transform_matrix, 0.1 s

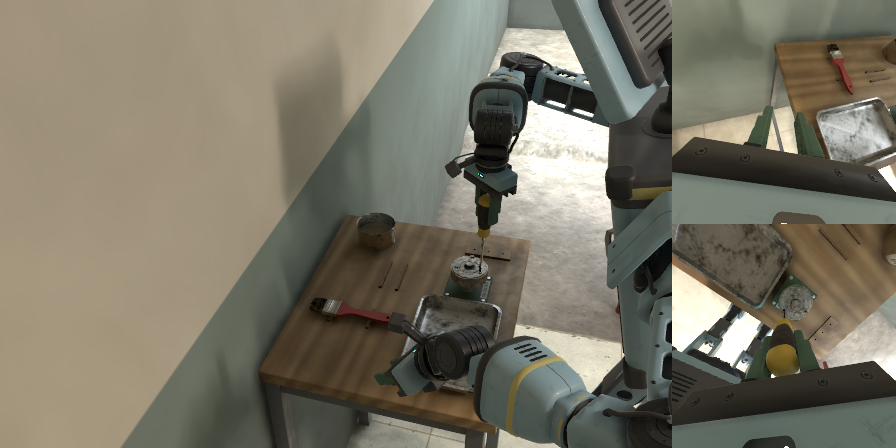R 345 -72 226, 0 0 -100, 76 -65 0, 29. L 438 367 179, 64 -30 -71, -42 -91 1, 31. Base. Camera 209 1133 1053, 30 -76 -57, -94 -33 -7
right matrix: 0.650 0.760 0.003 0.345 0.760 -0.650 -0.002 -0.072 0.000 0.004 -1.000 0.226; gripper: 0.029
left matrix: 0.644 -0.417 0.641 0.438 -0.290 -0.909 -0.301 0.367 0.708 0.008 -0.707 0.179; gripper: 0.031
base: 0.000 0.000 0.000

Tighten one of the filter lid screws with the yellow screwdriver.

right matrix: 0.860 0.510 0.008 0.344 0.510 -0.860 -0.002 -0.070 0.006 0.005 -1.000 0.225; gripper: 0.001
left matrix: 0.644 -0.417 0.641 0.438 -0.290 -0.909 -0.300 0.367 0.708 0.008 -0.707 0.179
